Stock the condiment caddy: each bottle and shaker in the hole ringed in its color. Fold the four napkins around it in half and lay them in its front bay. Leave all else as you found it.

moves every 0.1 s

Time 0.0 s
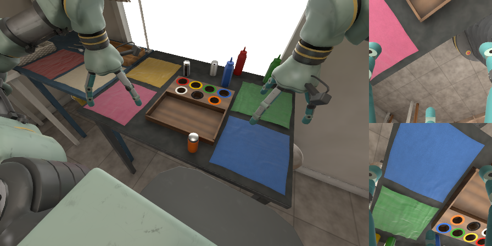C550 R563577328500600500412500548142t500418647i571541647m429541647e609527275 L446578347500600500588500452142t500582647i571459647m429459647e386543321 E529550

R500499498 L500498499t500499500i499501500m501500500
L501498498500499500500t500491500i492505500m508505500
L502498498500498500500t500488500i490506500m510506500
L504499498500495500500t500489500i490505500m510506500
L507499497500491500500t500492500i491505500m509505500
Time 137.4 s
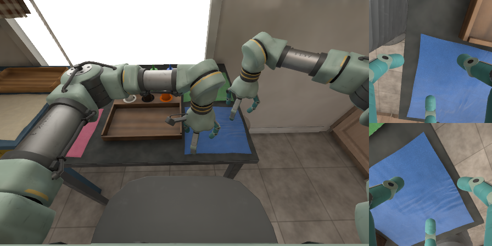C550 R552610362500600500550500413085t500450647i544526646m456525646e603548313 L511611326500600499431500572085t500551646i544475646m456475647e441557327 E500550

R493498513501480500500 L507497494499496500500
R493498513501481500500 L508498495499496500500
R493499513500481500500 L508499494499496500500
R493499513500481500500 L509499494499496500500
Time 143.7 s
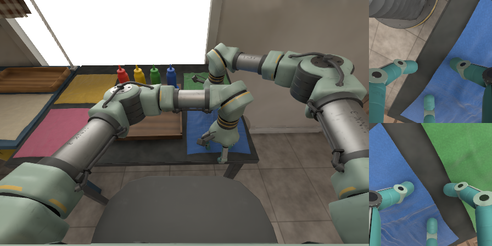C550 R530624382500600509586496551059t500465647i526515647m459527646e576551325 L531624321500600492413504548061t500539647i525486646m460474646e461569324 E500550

R502503496t500506500i496498500 L500501502t500495500i496502500
R502503496t500506499i496498500 L500502502500501499500t500495500i496502500
R502504496t500506499i496498500 L501502502t500495500i496502500
R502503496t500506499i496498500 L501502502t500495500i496502500
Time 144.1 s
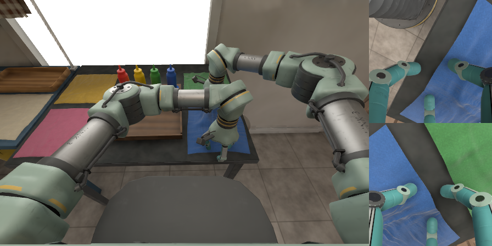C550 R530624381500600509586495551052t500470647i521512647m460527646e577551325 L531624321500600492413504549056t500536647i521488646m460475646e461569325 E500550

R502503496t500505500i496497500 L501501503t500499500i496502500
R502503496t500505500i496497500 Li496503500
R502503496t500505500i496497500 L501502503t500501500i496503500
R502503496t500505500i495498500 Li496503500
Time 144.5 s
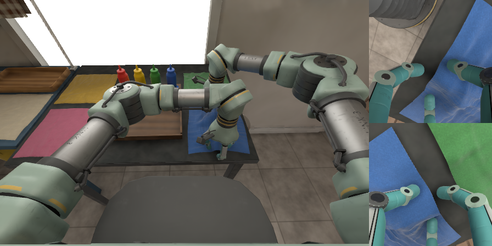C550 R530624381500600509586495551045t500474647i517509647m460526646e577551325 L531624322500600491413504549051t500535646i516491647m460475646e461569324 E500550

R502503496t500505500i495498500 L500502503i496502500
R501503496t500506500i495498500 L500501503i496502500
R501503496t500506500i495497500 L500502503i495502500
R502504496t500506500i495497500 L500502503i495503500
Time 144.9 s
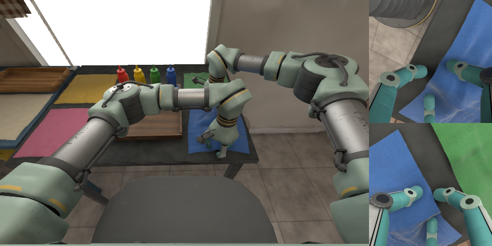C550 R530624380500600509586495551038t500479647i511507647m460526646e578550325 L531624322500600491413505549047t500535646i512493647m461475646e461569325 E500550

Rt500506500i495497500 Li495503500
Rt500507500i495497500 L500501502i495503500
R502503498t500507499i495497499 L500501502i495503500
Rt500508499i495497500 L500502502i495503500
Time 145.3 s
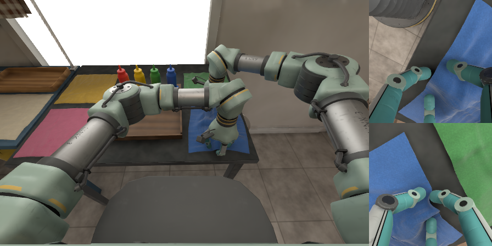C550 R530624380500600509586496551032t500483648i506504647m459526646e578550325 L531624323501600491413505549044t500535646i507496647m461475646e461569325 E500550

Rt500508499i495497500 Li495503500
R502503499t500506500i495497500 Li495503500
Rt500506499 Lt500488497i486508490m515511498
Rt500507499i498499499 L500501501t500476491i474515475m531520490
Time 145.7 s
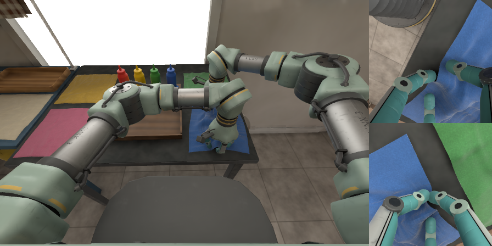C550 R530624380500600509586495551024t500491648i503502648m459524646e578550325 L531624323501600492413505549034t500529645i495503643m466479645e461569325 E500550

Rt500507499 Lt500466484i468519462m542526479
Rt500503499i497497498m500500501 Lt500474487i476514474m533520481
Rt500513492i482488487m517489497 Lt500485494i491505494m517510491
R502504499t500525483i469480472m533480489 Lt500491498i503498510m510507497
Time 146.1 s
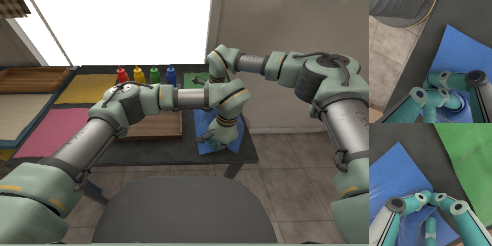C550 R530624379501600508586495551019t500494646i499505647m464521645e578550325 L531624323501600491413505549016t500505637i470517618m494494635e461569324 E500550

Rt500532475i463476458m543475480 Lt500489495m512509494
Rt500530477i470474461m531482483 Lt500485492i502499503m515511490
Rt500528479i478477469m526487487 Lt500483490i498501496m517512488
Lt500482490m518513487
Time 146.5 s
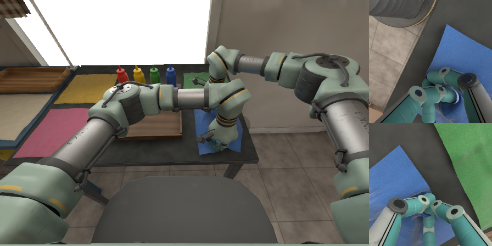C550 R530625379500600508586495551010t500499644i487502641m476511641e578551324 L531624323501600491413505549014t500504640i472516623m495493638e461569324 E500550

Lt500480489i499501498m520515486
Lt500480487i500500501m521516484
Lt500480486i501500501m522518482
Lt500480485
Rm527487486 Li500500499
Lt500480485m523520480
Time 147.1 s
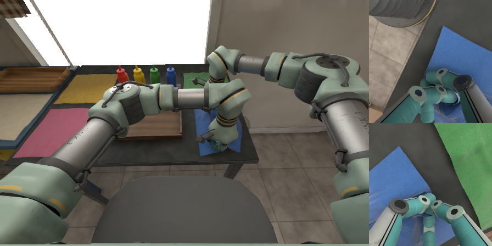C550 R530625379500600509586495551010t500500644i487503641m476511642e578551324 L531624323501600491413505549013t500501642i473516622m495490640e461569324 E500550

Rt500527479
Lm522521479
Li500500501
Lt500481485
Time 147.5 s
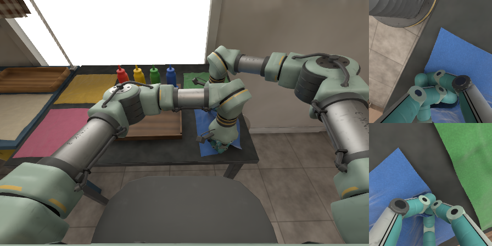C550 R530625379500600508586495551010t500500644i487503641m476511642e578551324 L531624323501600492413505549017t500496639i473515623m512494630e461569324 E500550

Lm507518489
L499499499t500487490i500501499m497509502
Li501499501m495505506
hold
Rt500526480i480479472m525488487 Lt500490492i503498504
R500499499t500521486i485481481m518492493 L499498499t500495496i507496509m490503508
R500498499t500518489i489484486m513495496 L499497499t500498498i510494512m486501510
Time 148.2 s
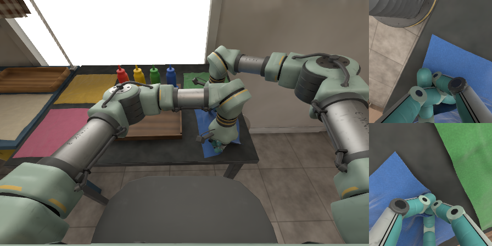C550 R530625379500600508586495551010t500500644i487503641m476511642e578551324 L531624323501600491413505549022t500492638i472516622m517501627e460569324 E500550

R500496499t500515491i492485489m510496498 L500494499t500500499i512493513m484499511
R500493499t500514492i494486491m509497498 L500492499t500501500i512492513m483498511
R499489499t500513492i496487492m507498498 L500489499i511493512m485499510
R499486498t500512493i497487493m506498498 L499487499t500499499i510493510m487500508
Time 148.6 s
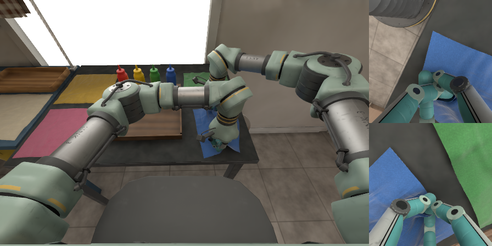C550 R530623379500600508586495551011t500500645i487503641m476512643e578549324 L531622323501600491413505549012t500496641i477514628m511499632e461568324 E500550

R499485498t500511494i498488495m505499499 L499486499t500500499i510493510m486500508
R499485499 L499486499i511493510m486499508
R499487499m504499499 L499487499t500499499
R499489499i499488496 L499489499t500499500m485499509
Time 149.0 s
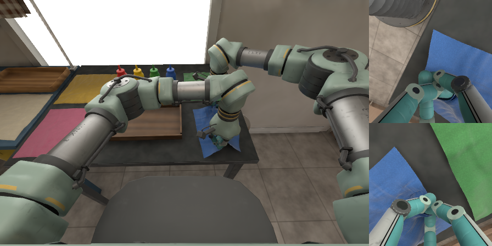C550 R530618379500600509586495551011t500500645i487504641m476513644e578547324 L531618323501600491413505549011t500498641i478514628m511499632e461565325 E500550

R499491499t500510494 L499492499i511493511
L499494499
R500496499t500500501i513496506m496503503 Lt500499499
Rt500501499i508494503m500501502
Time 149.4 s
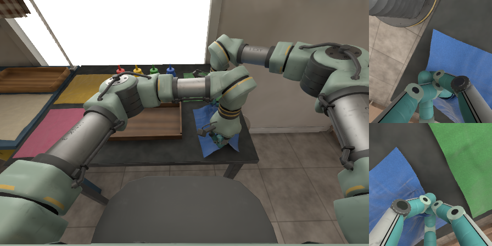C550 R530616379500600509586495551012t500500646i488504641m475514644e578545324 L531616323501600491413505549010t500498642i478513629m510498633e461563325 E500550

Rt500506496i503491499m506497499
Rt500511493i498488495m513493495
Rm511494496
Ri499489496
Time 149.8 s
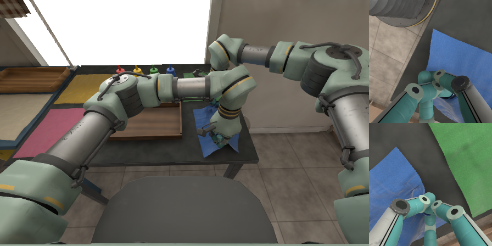C550 R530616379500600508586495551010t500499646i487503641m478512645e579545324 L531616323501600491413505549009t500498642i479513629m510497633e461563325 E500550

R499497499 L499498499t500499499
R499496499 L499496499
R499492499 L499493499
R499490498 L499489499
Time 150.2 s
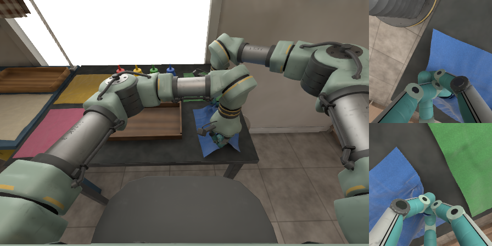C550 R530615379500600508586495551010t500499646i487503641m478512645e578545324 L531615323501600491413505549009t500498642i479513630m510497633e461563325 E500550

R499485498 L499486499
R499482499 L499483499
R499480499 L499481498
R499480499 L499480499
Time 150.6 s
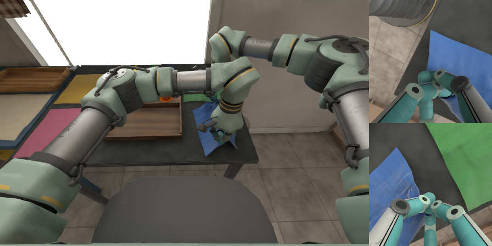C550 R530610379500600509586495551010t500499646i487503641m478512645e579541323 L531610323501600491413505549009t500498642i479513630m510497633e461559325 E500550

R499480498 L499480499
R499479499 L499481499
R499480499 L499480499
R499480499 L499481498
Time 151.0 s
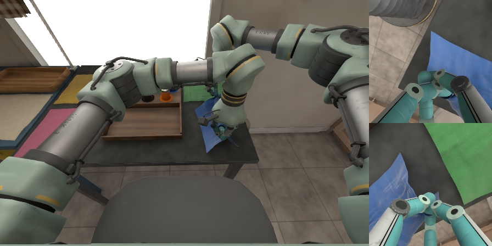C550 R530603379500600508586495551010t500499646i487503641m478512645e578537323 L531603323501600491413505549009t500499642i479513630m510497633e461554326 E500550

R499480499 L499480499
R499480498 L499481499
R499479498 L499480499
R499480498 L499481499
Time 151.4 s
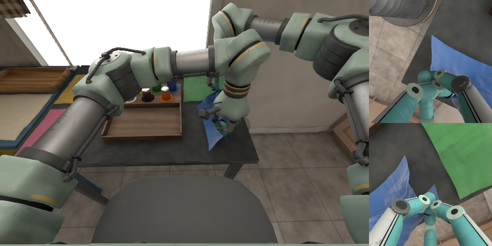C550 R530596379500600509586495551010t500499646i487503641m478512645e578533322 L531596323501600492413505549009t500499642i479513630m510497633e461549326 E500550

R499482499 L499483499
R499485499 L499485499
R499490499 L499489499
R500493499 L499493499
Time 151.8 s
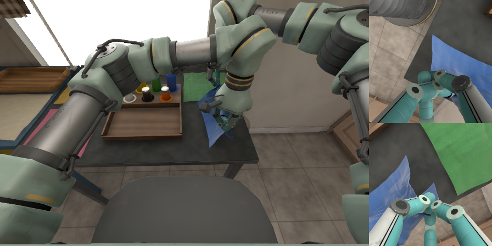C550 R530591379500600509586495551010t500499646i487503641m478512645e577530322 L531591323501600491413505549008t500499643i479513630m510497633e462545325 E500550

L499496499
R499497498
R499498498
hold
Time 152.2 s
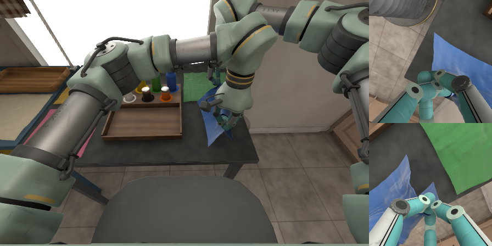C550 R530590379500600508586495551010t500499646i487503641m478512645e577529321 L531590323501600491413505549008t500499642i479513630m510497634e462545325 E500550

hold
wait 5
R499496499 L499496499
R499492498 L498492498
R497487497500502500500 L493487497500502500500
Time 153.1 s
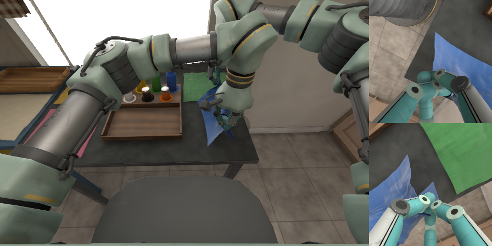C550 R530590379500600508586495551010t500499646i487503641m478512645e577529321 L531590323501600491413505549008t500499642i479513630m510496634e462544325 E500550

R496485495500505500500 L486485496500505500500
R493487492500509500500 L475487494500509500500
R490491489500513500500 L466492492500513500500
R488496487500515500500 L459496490500516500500
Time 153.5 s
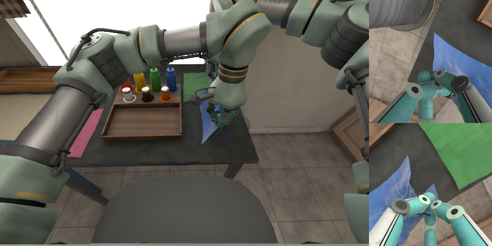C550 R529586377501600508591496542010t500499646i487503641m478512645e577526321 L523585321500600491418505557008t500499642i479513630m510496634e455541326 E500550

R488498486500517500500 L457499491500517500500
R489499485500517500500 L456499492500517500500e461502501
R489499484500517500500 L457499493500517500500
R488499483500517500500 L457499493500517500500
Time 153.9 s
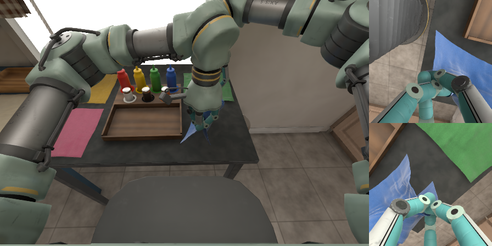C550 R525585372503600508597496522010t500499646i487503641m478512645e576525321 L508586319499600492432505573008t500499643i479513630m510496634e441541326 E500550

R487499482500517500500 L457499494500517501500
R487499481500517500500 L457499495500517501500
R487498480500517500500 L457499495499517501500
R486498479500518500500 L457499496499517500500
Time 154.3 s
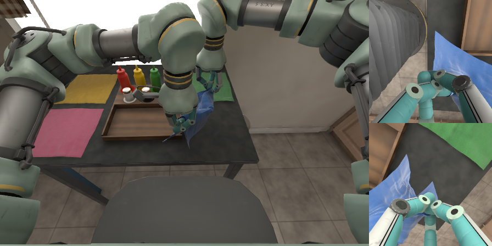C550 R520586366504600507600496501010t500499646i487503641m478513645e576525321 L493586317496600493449505586008t500499643i479512630m510496634e426539324 E500550

R486498478500518500500 L457498497500518500500
R485499476500518500500 L457498498500518500500
R484499474500518500500 L457499497500519500500
R483499471500519500500e493506503 L458499496500519501500
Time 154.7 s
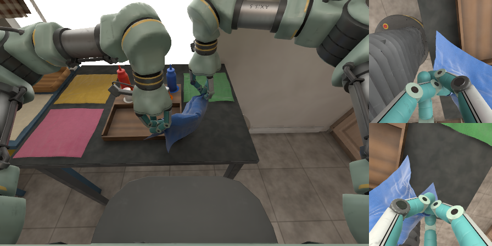C550 R515585358506600506598496479010t500499646i487503641m478513645e574525321 L477586317495600493470505595007t500499643i480512631m510496634e411537319 E500550

R482499468500519500500 L458499495500519501500
R481499466500520500500 L458499495500519501500
R481499464499520500500 L458498495500519500500
R480499463499520500500 L459499495500520500500
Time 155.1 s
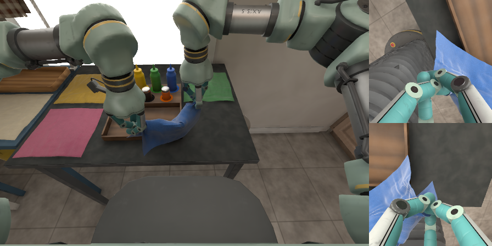C550 R509585346507600505589495455010t500499646i487502641m478513645e571526322 L462585315493600495493505600007t500500643i481512632m509495635e397534311 E500550

R478499463500520500500 L460499496500520500500
R478499463500520500500 L462499497500520500500
R477499463500519500500 L464498498500519501500
R477499463499519500500 L466498498500519501500
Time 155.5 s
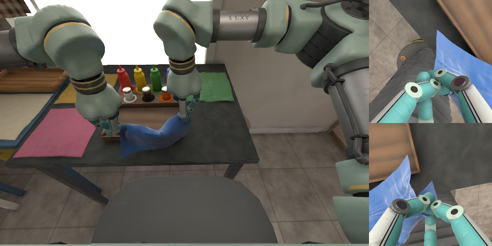C550 R501585333508600503576495435010t500499646i487502641m478513645e566527324 L448585314493600497518505598006t500500643i481512632m509494635e385533301 E500550

R477499464500518500500 L468499498500518501500
R477500464500518500500 L470500498500518500500
R477503466500517500500 L472503498500517500500
R481514473499514501500 L479514499500514500500
